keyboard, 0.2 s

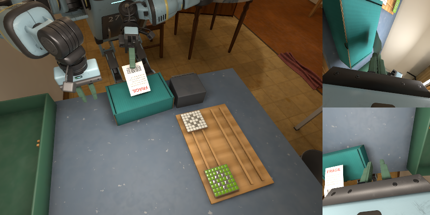R -223 449 370, 0 100 0, -93 0 -38, 22. L -97 443 516, 9 48 -88, 18 -87 -45, 0. Base. Camera 1404, 1 81 59, 100 -2 0

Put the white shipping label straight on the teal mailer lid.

R> d37 f3 w12 L> f22 s1
